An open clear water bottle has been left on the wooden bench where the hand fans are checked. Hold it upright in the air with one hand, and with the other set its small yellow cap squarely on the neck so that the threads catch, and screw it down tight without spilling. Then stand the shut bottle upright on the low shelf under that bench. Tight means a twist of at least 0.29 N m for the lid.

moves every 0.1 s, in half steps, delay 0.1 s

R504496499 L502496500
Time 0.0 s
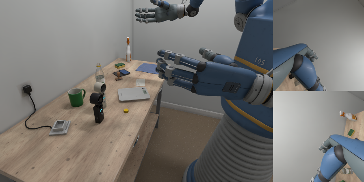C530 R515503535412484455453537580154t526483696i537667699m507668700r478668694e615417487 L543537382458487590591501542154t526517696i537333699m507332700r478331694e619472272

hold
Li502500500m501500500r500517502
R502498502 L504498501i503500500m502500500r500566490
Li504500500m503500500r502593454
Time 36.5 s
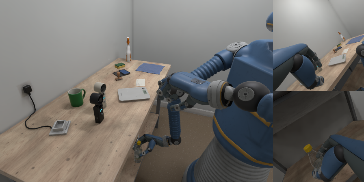C530 R506757457426547451445500583050t527535698i537610699m508612699r478607693e574628479 L538592390466585540555553435040t526458698i542392699m511392700r482435606e638550252

R456572569503494495500
R465560564504494497500
R474544558504492497500
R481532548504492497500
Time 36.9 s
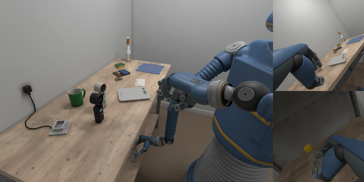C530 R497773469429547448441500581050t527535698i537610699m508612699r478607693e586644488 L538592390466585540555553435040t526458698i542392699m511392700r482435606e638550252

R488516535
hold
hold
hold
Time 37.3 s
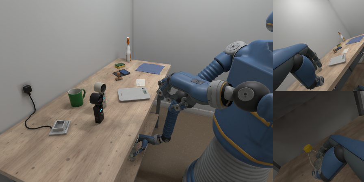C530 R495776474431548446438500579050t527535698i537610699m508612699r478607693e588646490 L538592390466585540555553435040t526458698i542392699m511392700r482435606e638550251

hold
hold
hold
hold
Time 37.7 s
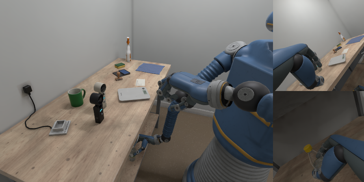C530 R495776474431549447439500579050t527535698i537610699m508612699r478607693e588646490 L538592390466585540555553435040t526458698i542392699m511392700r482435606e638550252

R500496500
hold
hold
Rt500518496i499489497r500498500
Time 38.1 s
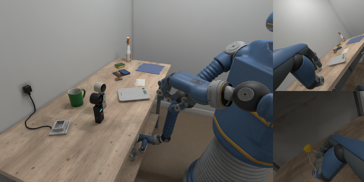C530 R495776474431549447439500579050t527535698i537610699m508612699r478607693e588646490 L538592390466585540555553435040t526458698i542392699m511392700r482435606e638550252

hold
hold
R500496500
R500502500
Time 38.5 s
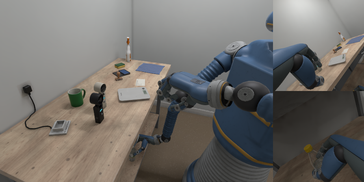C530 R495776474431549447439500579050t527535698i536610699m507612699r478607693e588646490 L538592390466585540555553435040t526458698i542392699m511392700r482435606e638550252

R502506500
R502510502
R504510501
R502510502
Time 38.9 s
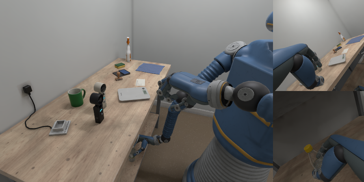C530 R494778474431549447439500579050t527535698i536610699m507612699r478607693e591649490 L538592390466585540555553435040t526458698i542392699m511392700r482435606e638550252

R502510502
R502510502
R502510502
R502494502
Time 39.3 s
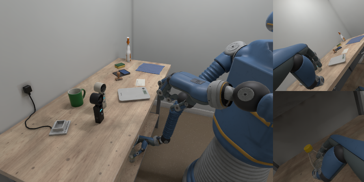C530 R494780474431548446439500579050t527535698i536610699m508612699r478607693e594652490 L538592390466585540555553435040t526458698i542392699m511392700r482435606e638550252

hold
hold
hold
hold
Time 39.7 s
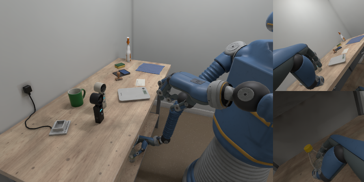C530 R494780474431549447439500579050t527535698i536610699m508612699r478607693e593651490 L538592390466585540555552435040t526458698i542392699m511392700r482435606e638550252

hold
Rt499515497i500492498m500496499
Rt500506499i500497499m500498499r500499500
Rt500499500i500501500m500501500r500501500
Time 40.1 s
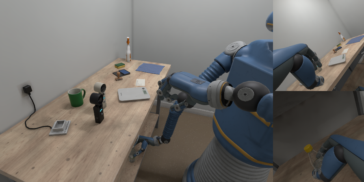C530 R494780474431549447439500579051t527534698i536610699m507612699r478607693e593651490 L538592390466585540555553435040t526458698i542392699m511392700r482435606e638550252

Rt500498500i500502500m500502500r500502500
Rt500498500i500503500m500503500r500504500
Rt500497500i500504500m500504500r500505500
Rt500490500i500513500m500512500r500517500
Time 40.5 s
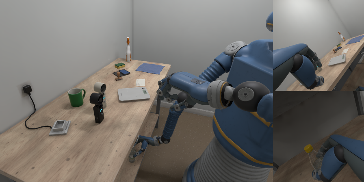C530 R494780474431549447439500579058t527531698i536613699m507615699r478610693e593651490 L538592390466585540555553435040t526458698i542392699m511392700r482435606e638550252

R502498502t500486500i500517501m500515500r500517500
Rt500491500i501513501r500516500
hold
hold
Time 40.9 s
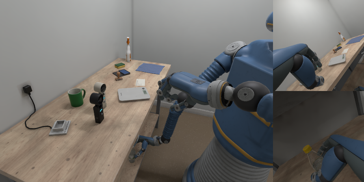C530 R494780474431549447439500579085t527519698i536629700m507630699r478628693e593651490 L538592390466585540555553435040t526458698i542392699m511392700r482435606e638550252

hold
R502496502
R514496512
R531496523
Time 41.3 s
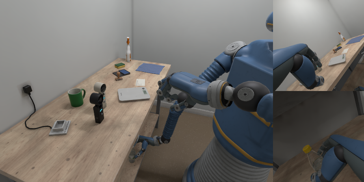C530 R495780474431549447439500579086t527519698i537630700m507631699r478632693e593651490 L538592390466585540555553435040t526458698i542392699m511392700r482435606e638550252

R552496539
R566496549
R578498546
R584498537
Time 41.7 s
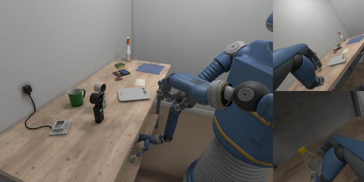C530 R503780480431549447439499579086t527519698i537630700m507631699r478632693e590648493 L538592390466585540555553435040t526458698i542392699m511392700r482435606e638550252

R578498516
R571498499
R559498489
R550498486
